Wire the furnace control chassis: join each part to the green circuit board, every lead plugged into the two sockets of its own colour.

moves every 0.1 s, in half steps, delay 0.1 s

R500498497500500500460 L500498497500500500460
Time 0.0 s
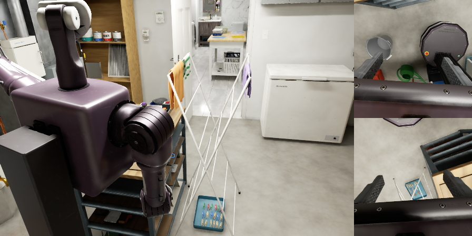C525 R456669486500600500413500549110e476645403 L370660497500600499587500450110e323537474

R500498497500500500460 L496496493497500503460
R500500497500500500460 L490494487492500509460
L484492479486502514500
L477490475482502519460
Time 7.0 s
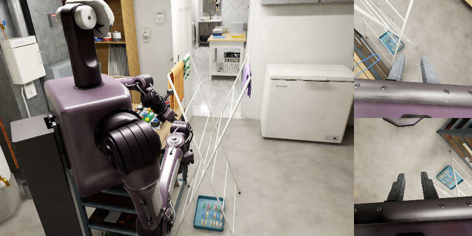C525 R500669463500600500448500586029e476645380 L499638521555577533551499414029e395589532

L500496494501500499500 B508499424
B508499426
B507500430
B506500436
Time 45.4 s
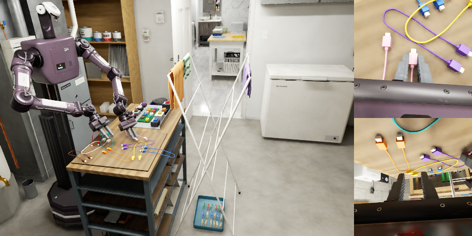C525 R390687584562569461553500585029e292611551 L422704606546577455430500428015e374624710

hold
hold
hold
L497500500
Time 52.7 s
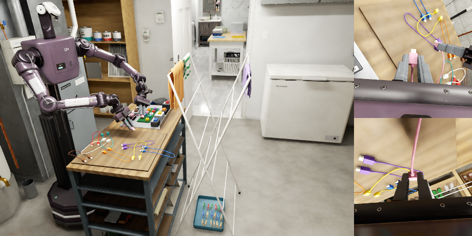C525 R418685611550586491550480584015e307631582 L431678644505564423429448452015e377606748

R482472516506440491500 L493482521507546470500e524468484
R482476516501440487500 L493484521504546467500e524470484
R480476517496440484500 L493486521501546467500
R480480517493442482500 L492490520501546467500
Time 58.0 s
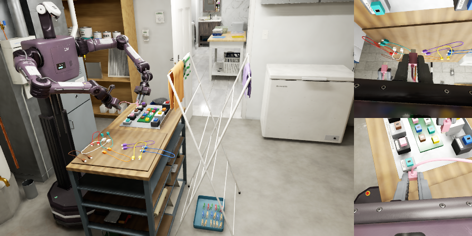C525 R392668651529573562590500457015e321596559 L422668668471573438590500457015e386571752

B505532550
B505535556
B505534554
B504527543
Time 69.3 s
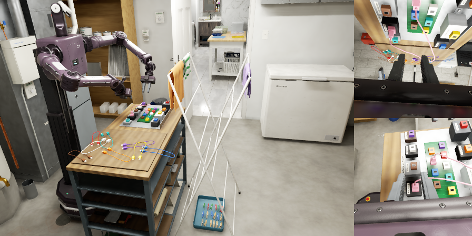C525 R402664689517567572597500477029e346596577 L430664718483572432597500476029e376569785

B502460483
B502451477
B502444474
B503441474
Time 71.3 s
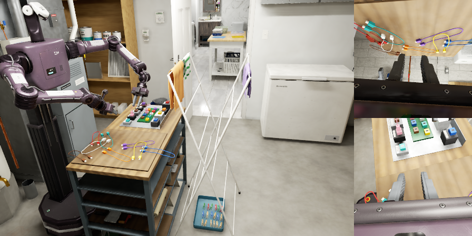C525 R390664623528566569593500462029e319596523 L421664647473572436592500462029e379569723

R484492496509516525500 L472488492511494500500
R476498493509522537500 L462492490514490500500e489504517
R474506495510526544500 L456500491517490500500
R476508499512530548500 L455506495518488501500
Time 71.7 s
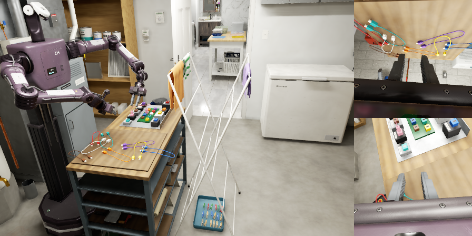C525 R387663622523568569585522451029e318597523 L415663646476577441594504467029e376569727

R477512500510530549500 L459506493517488503500
R479514499508530549500 L459508493517488503500
R479516496506530548500 L459508491517488503500
R477514497506530548500 L457508492516488501500
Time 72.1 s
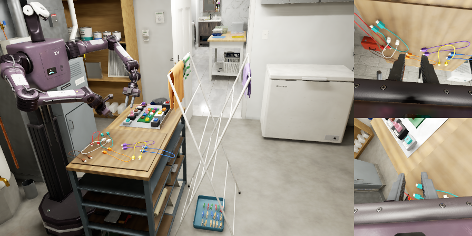C525 R382666622513571570557552437029e319601525 L407665644479584450597509476029e375568729

R475516497505530549500 L457508492516488501500
R476516499503530548500 L459508493516486501500
R477518500502532549500 L460508492516488501500
R479516499500532548500 L462508493514488500500
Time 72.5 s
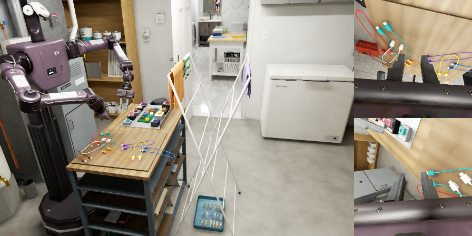C525 R378670622503571570523567430029e319603527 L399667643482589457598513486029e375568729

R479518499498530548500 L462508493514486500500
R479518499498530548500 L460508492514486500500
R477518500498530548500 L459508493514488500500
R479522499495530548500 L460508495513488501500
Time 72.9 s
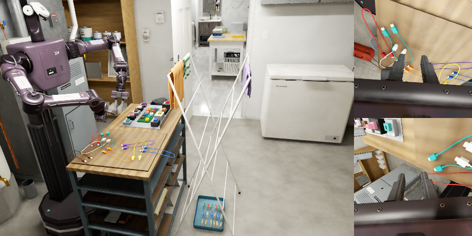C525 R374674622493572569481567428029e320606530 L391669641486593465599514497029e377569727

R480520500492530548500 L462508493513486501500
R480522500492530548500 L465510493513486501500
R480524500492530548500 L465508493513486501500e518496470
R479528499489530548500 L463508495511486500500
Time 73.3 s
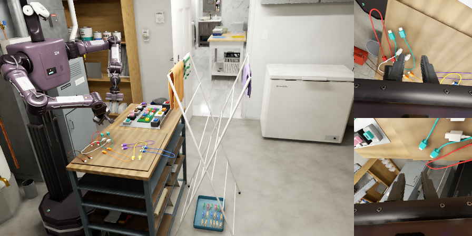C525 R370679622482571568442549434029e322610535 L383671640488596473598515509029e379569723

R477532500488530547500 L465510493511486500500
R479538502486528545500e520508534 L466512495511486500500
R482542502486524543500e527498535 L470514496510488501500
R489542500490518530500e524500532 L477514497507492501500
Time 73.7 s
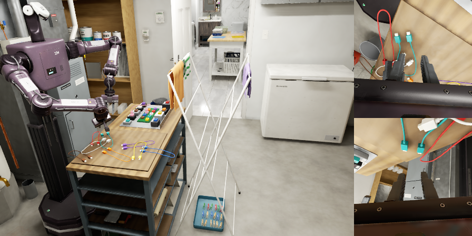C525 R366688622471569566415512449029e326613543 L375674638490598482597514522029e383570715

R493540499495512517500 L486512497503496500500
R493526499 L490506499501498499500
R494508500499500501500 L494502500
hold
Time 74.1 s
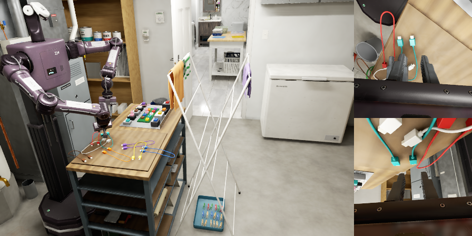C525 R365695622467568566410500456029e328614547 L373676638491598484596513526029e384571714

hold
hold
hold
R499496499 L499498499
L500498497
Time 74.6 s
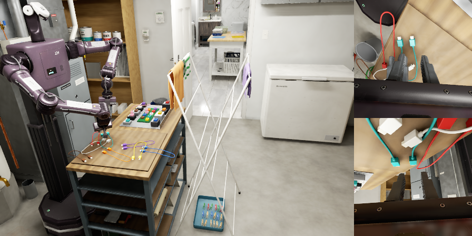C525 R365695622467568565411500455029e328614547 L373676638491598484596513526029e384571714

hold
hold
hold
R494510503500502500492
R490522507
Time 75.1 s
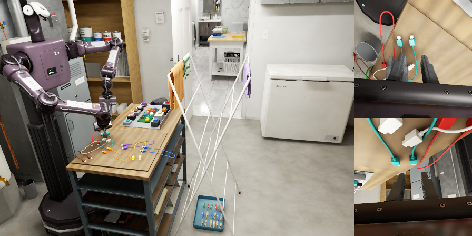C525 R365694622467568565411500455029e328614547 L373676638491598484596513526029e384571713

R487530513
R489530514
R487528516
R490526513
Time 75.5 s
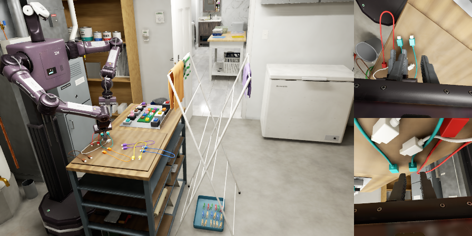C525 R363701625468568566410499456021e327617551 L373676638491598484596513526029e384571713

R492520511
R493512507500500500479
R494506503
hold
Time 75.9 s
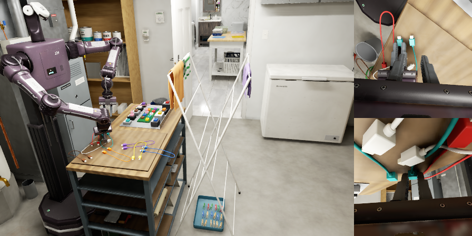C525 R362705627467568566410500456015e328618553 L373676638491598484596513526029e384571713

hold
R494500500
R494486497500500497500 L497500500501498501500
R493468490503498494500 L496504496503498500500
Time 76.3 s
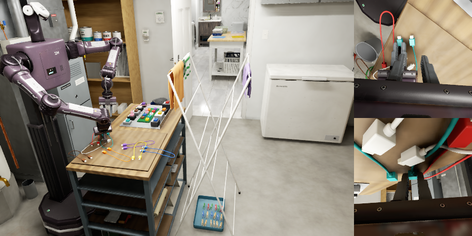C525 R362704627468568566410500456015e327618552 L373676638490598484595514526029e384571713

R490452470508494489500 L493516490507494499500
R483446452515490481500 L491530486513488498500
R478454437518486476500 L491538480518484498500
R477468430521484473500 L491542477521480496500
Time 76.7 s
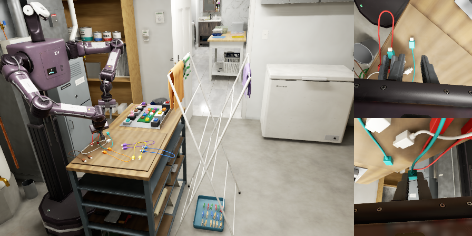C525 R359694618472566570415516451015e319615537 L372682635492599492593510535029e388575703

R477480432521484473500 L490550476518480493500
R480488444517486474500 L490554479515484490500
R486492466510492484500 L493548487510490493500
R493496487504496493500 L496536496504494496500
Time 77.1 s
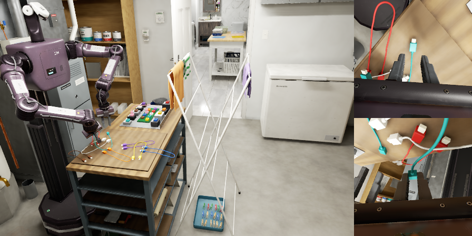C525 R356691605476561575424537446015e311612527 L371694630497600504589501546029e390583687

R497498500 L499520501
R499500501
hold
hold
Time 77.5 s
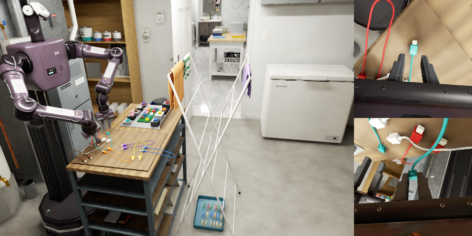C525 R355691605476561576425538446015e311612527 L371696630498600504588500548029e389584686

hold
hold
hold
R499498504
hold
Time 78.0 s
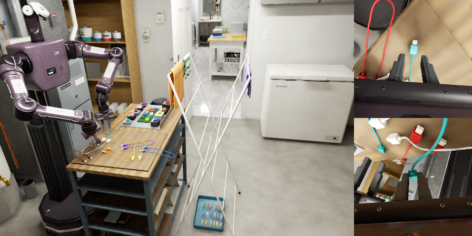C525 R355691605476561576425538446015e311612527 L371696630498600504588500548029e389584686

hold
R497500500
hold
L497506503506504503500
L499518504513508507500
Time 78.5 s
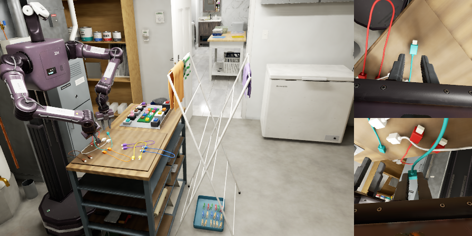C525 R355691605476561576425538446015e311612527 L371696630498600504588500548029e389584686

L499530504517508508500e495512448
L497538506514506506500e492518451
L496536504509504503500e491524469
L494528506504502501500
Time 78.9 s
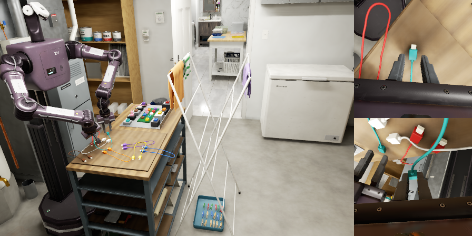C525 R355691605476561576425538446015e311612527 L371704631493599515591500542029e388589676

L497516506500502500471
L499506504500500500500
hold
hold
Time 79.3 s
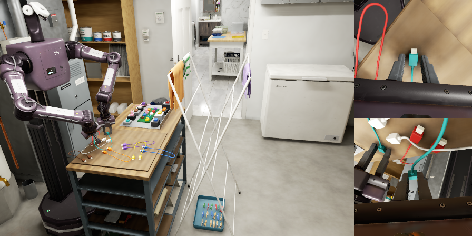C525 R355691605476561576425538446015e311612527 L370707632492598516591500542029e388590675

hold
hold
hold
hold
L499490504500498500500
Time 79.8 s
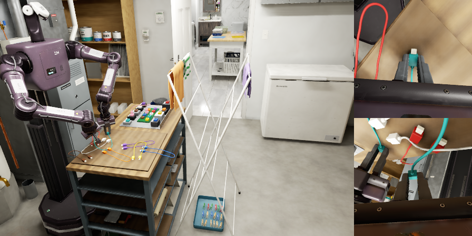C525 R355691605476561576425538446015e311612527 L370707632492598517591500542015e388590675

L496472510499494499500
L490466527499484499500
L485472550500472500500
L484490560501466501500
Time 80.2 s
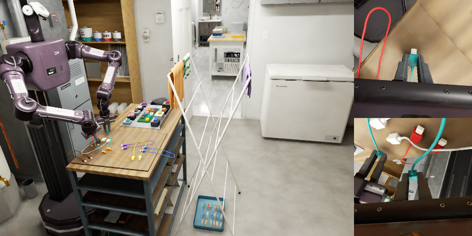C525 R355691605476561576425538446015e311612527 L370702634492598516588500547015e389588680

L485512555501468501500
L488526541500476500500
L493528521500486500500
L496522507500496500510
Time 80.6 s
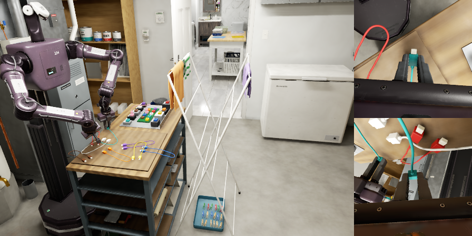C525 R355691605476561576425538446015e311612527 L366704645488598513575500566015e388589692

hold
hold
hold
hold
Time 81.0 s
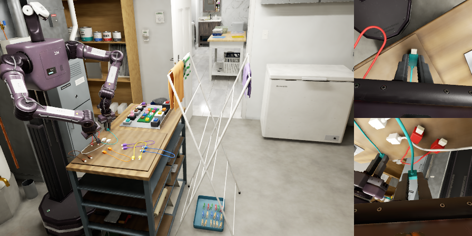C525 R355691605476561576425538446015e311612527 L366707646488598513574500567022e388590692

hold
L499500501506500506500
L499498501517500514500
L500498500527500524500
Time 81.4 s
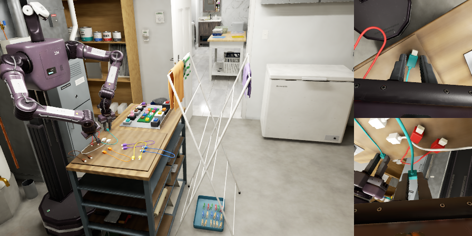C525 R355691605476561576425538446015e311612527 L366707646486598515574500567025e388591691

L499496499534500531500
L497494500539500532500
L496494501540500534500e468526373
L496494501534500531500e456522367
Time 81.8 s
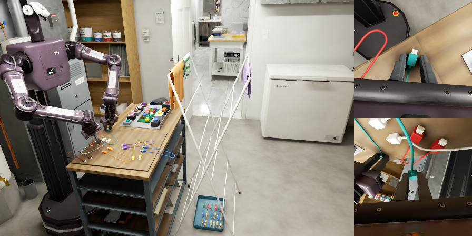C525 R356691605476561576425538446015e311612527 L366706647463583541574500567025e384596666

L497494500527500524500
L499494499517500514500e451526421
hold
L500498503
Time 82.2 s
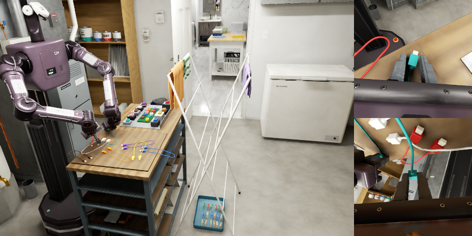C525 R355691605476561576425538446015e311612527 L366705646451568554574500567025e376600650

L499500504500500500500
L499500504
hold
L497498503500506500500
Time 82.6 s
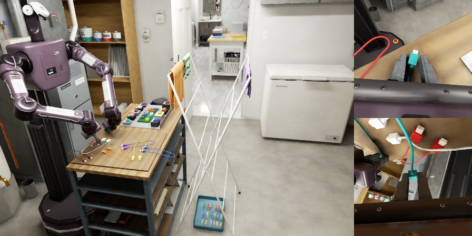C525 R355691605476561576425538446015e311612527 L366705646451568554574500567025e376600650

L497498503500518500500
L499498501500526500500
L499498501500528500500
L500498503500520500475
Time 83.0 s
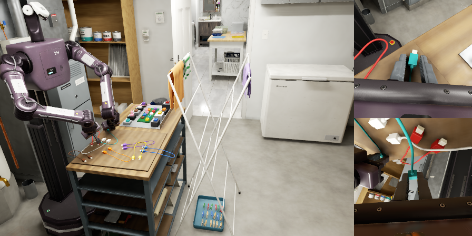C525 R355691605476561576425538446015e311612527 L366705646457568559581501558025e374600647

hold
hold
L499498504
hold
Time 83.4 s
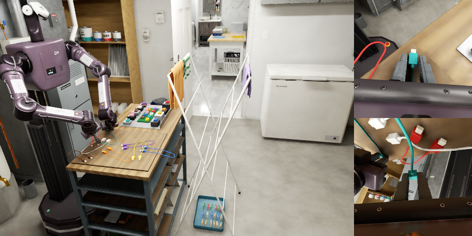C525 R355691605476561576425538446015e311612527 L367705646462568563586501551016e373600644

hold
R499492501 L497490503496500499500
R500480503499502496500 L499472504490500496500
R503464506497500489500 L504452504480498497500
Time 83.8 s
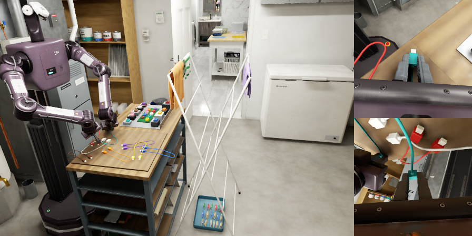C525 R355691605476561576425538446015e311612527 L366705646463569562586501551015e375598646

R507452507496496479500 L514434503467496499500
R516446510495492468500 L528424500456498502500
R524446515497484458500 L541422498448500505500
R528454517495478451500 L548428497446502506500
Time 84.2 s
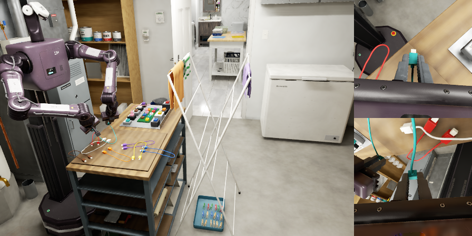C525 R358681606484566574433548443015e307608522 L370692646464582544586511551015e388581667

R533464518494474449500 L555442495446504506500
R533472518495472451500 L558454495449508506500e494478609
R533478518495470451500 L559462497453510505500
R534482517492468451500 L559470497456512502500
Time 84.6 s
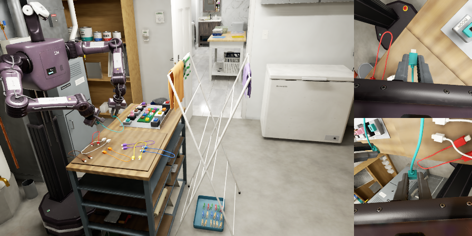C525 R366673610498572569472566430015e308604520 L384677645461592506587534536015e389569699

R531484517491468452500 L561474495456512499500
R531486517492466453500 L561476495459514496500
R530488518492466453500e527482507 L559478494460516495500
R531488517490466453500e526482508 L559482494460516492500
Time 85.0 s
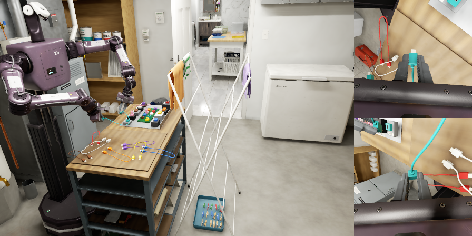C525 R373669614507575566516565425015e313600521 L398672644462590480590541514015e386568710

R531490517490464453500 L561484495462516490500
R531492517490464456500 L559484497463518489500
R530492518490464456500 L558486495463518486500
R531492517487464456500 L559488494464518485500
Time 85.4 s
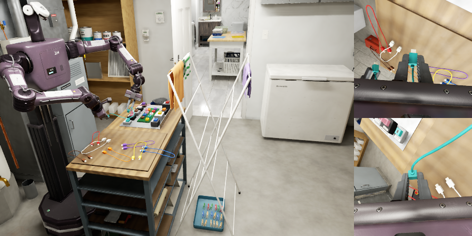C525 R381668619516575564555547431015e318598523 L412669643465584460593535491015e384569714

R528492517487464456500 L559488494466518481500
R528492517488464458500 L557488494469520478500
R527492515487464459500 L555488495470518476500
R521492513488470466500 L545490494474516478500
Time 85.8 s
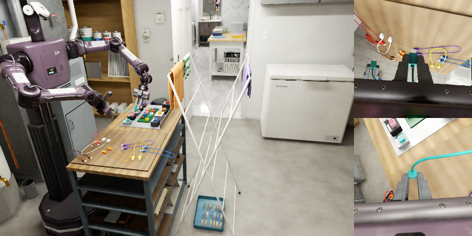C525 R388666623523575563583518448015e323595526 L426666642470577444594515470015e384571713

R516494510491476475500 L534492497481512482500
R509496506494484483500 L520494497489508489500
hold
hold
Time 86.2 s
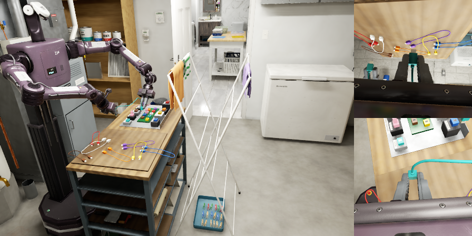C525 R391666625525574562592500462015e325594527 L433665642474573437592500462015e385572712

L496498499
hold
hold
hold
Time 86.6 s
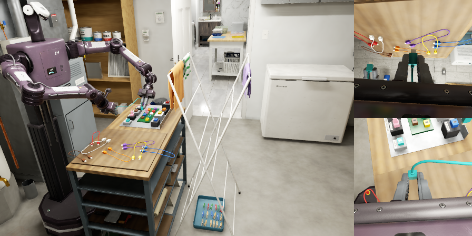C525 R391665625526574562592500461015e325594527 L433665642474573437592500462015e385572712

L494498500
hold
hold
hold
B500503502
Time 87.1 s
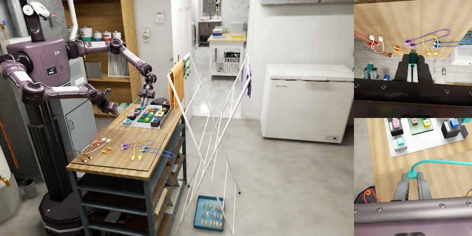C525 R391665625526574562592501461015e325594527 L432665642474573437592501462015e385572713

B499513510
B497526520
B496537528
L499500516 B496545532
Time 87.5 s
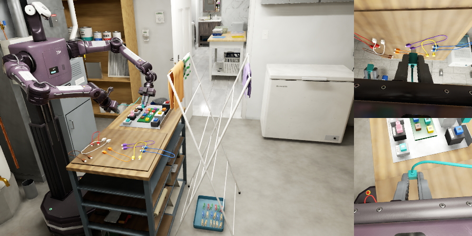C525 R395666639522574564594501466015e333594539 L435666658477573436594501467015e382572728

B496547533
B495542532
B495532526
B497520517
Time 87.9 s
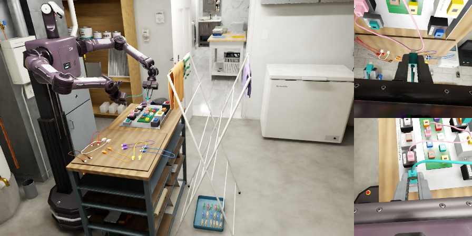C525 R398665669517575564597500475015e344594558 L437666692483572433597500475015e379572751

hold
hold
hold
R497500503
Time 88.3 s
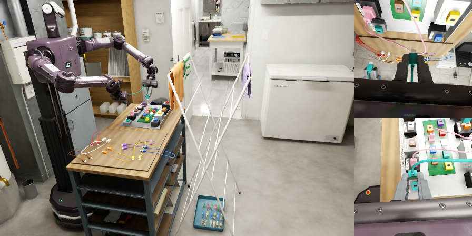C525 R398665671515574566597501476015e346594563 L436665694484573434597501477015e377572758

hold
hold
hold
R497500494501500499500
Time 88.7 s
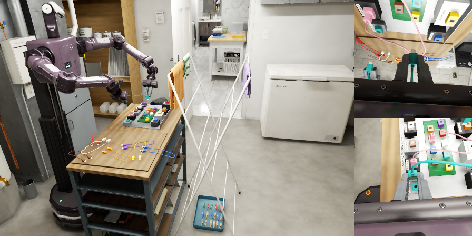C525 R398665673515574565597500477015e347594564 L436665697484573433597500477015e377572759

hold
hold
hold
hold
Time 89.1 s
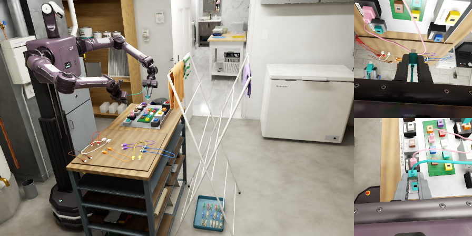C525 R398665672516574566597500477015e347594564 L436665695484573434597501477015e377572759

R496498501
hold
hold
hold
